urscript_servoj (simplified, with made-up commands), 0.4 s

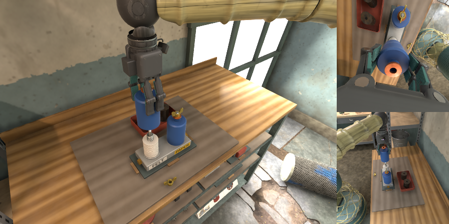R joints 129 12 78 89 -50 -87 -33, 644 181 286, -1 0 -100, -97 -26 1, 67. Torso joints 470. Camera 246 272 593, 71 -27 -65, -35 -94 1
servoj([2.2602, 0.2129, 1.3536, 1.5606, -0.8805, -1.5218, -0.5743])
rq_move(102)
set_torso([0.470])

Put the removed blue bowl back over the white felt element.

servoj([2.2316, 0.2173, 1.3313, 1.6098, -0.9109, -1.4677, -0.5518])
rq_move(117)
